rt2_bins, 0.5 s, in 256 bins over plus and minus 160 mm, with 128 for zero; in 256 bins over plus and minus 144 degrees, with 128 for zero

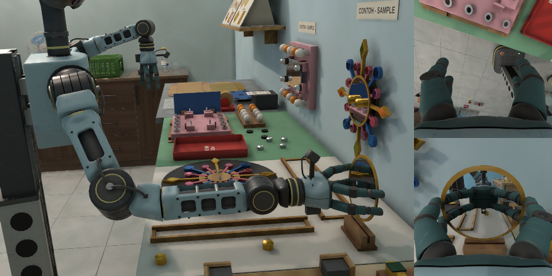R 621 -596 122, 96 -28 0, -28 -96 0, 112, tips 19 -74 126, 19 74 126, -19 75 125, -19 -75 125. L 383 394 227, 0 0 -100, 0 -100 0, 112, tips 19 66 131, 19 -66 131, -19 -66 131, -19 66 131. Base. Camera 53 -1240 488, 31 90 -29, 94 -34 -4

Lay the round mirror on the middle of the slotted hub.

0 102 186 143 132 142 133 0 128 128 128 128 128 128 128 128 128 128 128 128 128 128 128 128 128 128 0 128 128 128 128 128 128 128 128 128 128 128 128 128 128 128
